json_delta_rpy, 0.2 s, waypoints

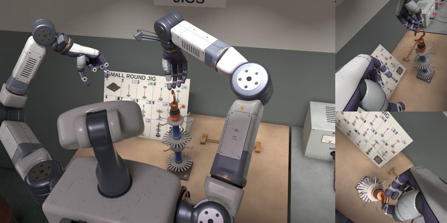R 519 11 439, -42 -7 -90, 89 14 -43, 14, tips 15 32 125, 21 61 125, 4 61 125, -13 62 122, -28 64 110. L 456 253 479, -15 -21 -97, -80 60 0, 36, tips 15 -12 125, 15 -82 125, 7 -44 74, -10 -41 66, -21 -39 60. Base. Camera -361 -301 1075, 73 27 -63, 29 -95 -8

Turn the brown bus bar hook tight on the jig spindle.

{"right": {"position": {"x": -3.1, "y": -1.4, "z": 0.0}, "rotation": {"roll": 0.0, "pitch": 0.0, "yaw": 31.0}, "thumb": {"thumb_x": 0.0, "thumb_y": 0.1, "thumb_z": 0.0}, "index": {"index_x": 0.0, "index_y": -0.8, "index_z": 0.0}, "middle": {"middle_x": -0.7, "middle_y": 0.0, "middle_z": -0.2}, "ring": {"ring_x": 0.2, "ring_y": -0.4, "ring_z": -0.3}, "little": {"little_x": 0.1, "little_y": 0.1, "little_z": 0.0}}, "left": {"position": {"x": -0.1, "y": 0.1, "z": 0.1}, "thumb": {"thumb_x": 0.0, "thumb_y": -0.1, "thumb_z": 0.0}, "index": {"index_x": 0.2, "index_y": -0.1, "index_z": 0.8}, "middle": {"middle_x": 0.0, "middle_y": 0.0, "middle_z": 0.1}, "little": {"little_x": 0.2, "little_y": 0.0, "little_z": 0.1}}, "base": {"forward": 0.0, "left": -0.2, "turn_left": 0.0}}
